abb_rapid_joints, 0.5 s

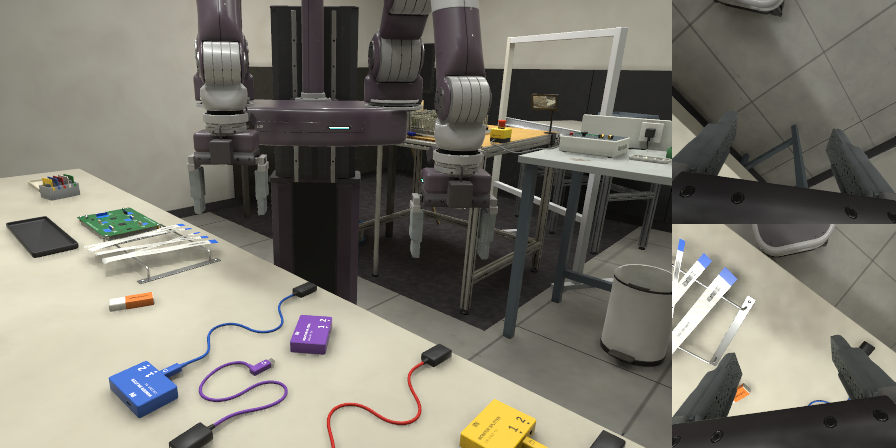R joints -14 18 39 98 0 25 14, 401 -102 120, 0 0 -100, 0 100 0, 94. L joints 9 40 23 92 0 26 -9, 464 252 75, 0 0 -100, 0 100 0, 94. Torso joints 792. Camera 1164 95 344, -95 -3 -31, -3 100 1
T_ROB_R: MoveAbsJ [-14.2,18.3,38.6,97.7,-0.1,25.5,14.3], vmax, fine, tool0;
T_ROB_R: g_MoveTo 94.0;
T_ROB_L: MoveAbsJ [8.8,39.9,22.9,91.6,0.1,25.6,-8.9], vmax, fine, tool0;
T_ROB_L: g_MoveTo 94.0;
Set_torso [792.2];

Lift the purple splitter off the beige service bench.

T_ROB_R: MoveAbsJ [-13.3,18.3,38.6,97.3,5.4,24.9,13.4], vmax, fine, tool0;
T_ROB_L: MoveAbsJ [7.0,40.1,22.7,90.9,0.3,25.3,-7.6], vmax, fine, tool0;
